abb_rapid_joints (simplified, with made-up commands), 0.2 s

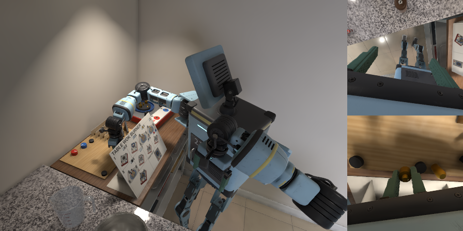R joints 105 77 -109 107 -94 75 74, 388 -447 960, 1 0 -100, -69 -72 0, 24. L joints 133 41 -84 112 125 -105 78, 327 167 1287, 0 0 -100, 0 -100 0, 110. Torso joints 507. Base. Camera 761 402 1825, -59 -60 -54, -76 65 10
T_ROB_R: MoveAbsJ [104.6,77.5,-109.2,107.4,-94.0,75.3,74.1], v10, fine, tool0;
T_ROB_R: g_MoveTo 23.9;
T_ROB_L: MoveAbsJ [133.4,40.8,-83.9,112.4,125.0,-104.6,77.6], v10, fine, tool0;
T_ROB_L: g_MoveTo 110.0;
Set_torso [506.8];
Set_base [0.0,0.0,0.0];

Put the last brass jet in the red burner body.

T_ROB_R: MoveAbsJ [106.1,87.9,-107.4,111.0,-94.2,78.9,51.5], v400, fine, tool0;
T_ROB_R: g_MoveTo 16.0;
T_ROB_L: MoveAbsJ [133.4,40.9,-83.9,112.4,124.9,-104.6,77.5], v10, fine, tool0;
Set_base [0.2,0.1,0.0];
